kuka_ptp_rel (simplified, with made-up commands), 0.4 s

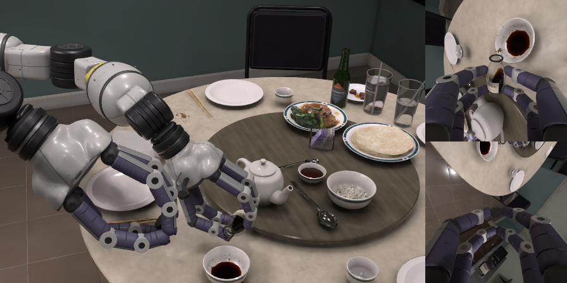R joints 120 64 -97 122 -117 85 -139, 764 -490 1089, 75 -21 -63, 66 37 66, 23, tips 29 -24 234, 29 25 234, -29 9 233, -29 -10 233. L joints 86 -5 -80 61 -126 69 -127, 947 -222 846, 58 -24 -77, -75 20 -63, 38, tips 30 31 233, 29 -33 233, -29 -33 233, -29 32 234. Torso joints 469. Camera 776 -1160 1683, 10 84 -54, 99 -12 0

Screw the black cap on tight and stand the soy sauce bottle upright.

R: PTP_REL {A1 0.03, A2 -0.02, A3 0.01, A4 0.03, A5 0.01, A6 0.05, A7 0.03}
R: GRIP(7.4)
L: PTP_REL {A1 -0.05, A2 0.82, A3 0.18, A4 1.44, A5 -0.07, A6 0.11, A7 0.68}
L: GRIP(23.3)
